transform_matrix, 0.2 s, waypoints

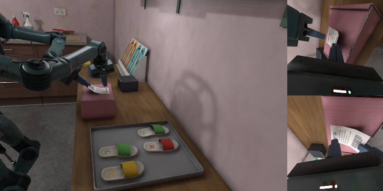R 585 -3 142, 17 31 -94, -95 -20 -24, 0. L 501 4 136, 79 -4 -61, -61 1 -79, 0. Base. Camera 504 -953 517, 27 87 -41, 96 -26 8
right matrix: 0.264 -0.949 0.171 0.585 -0.929 -0.202 0.310 -0.003 -0.259 -0.241 -0.935 0.142; gripper: 0.000
left matrix: -0.040 -0.612 0.790 0.501 -0.999 0.011 -0.042 0.004 0.017 -0.791 -0.612 0.136; gripper: 0.000
base: 0.000 0.000 0.000

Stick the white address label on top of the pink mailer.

right matrix: 0.264 -0.949 0.174 0.585 -0.929 -0.202 0.310 0.002 -0.259 -0.243 -0.935 0.135; gripper: 0.001
left matrix: -0.040 -0.612 0.789 0.500 -0.999 0.011 -0.043 0.004 0.018 -0.790 -0.612 0.129
